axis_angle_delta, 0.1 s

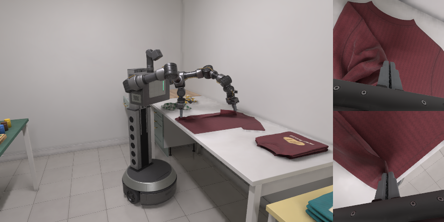R 365 44 889, 0 0 -100, 48 -88 0, 2. L 692 412 923, 21 35 -91, 92 -39 6, 2. Base. Camera 1433 -1429 1440, -62 74 -27, 77 64 -1

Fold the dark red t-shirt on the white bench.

right position: 0.4 -0.2 -0.7; rotation: -0.04 0.02 -1.00 3.0; gripper: 0.1
left position: 0.8 -0.5 -1.3; rotation: 0.13 -0.72 0.68 0.9; gripper: 0.1
base: 0.0 0.0 0.0
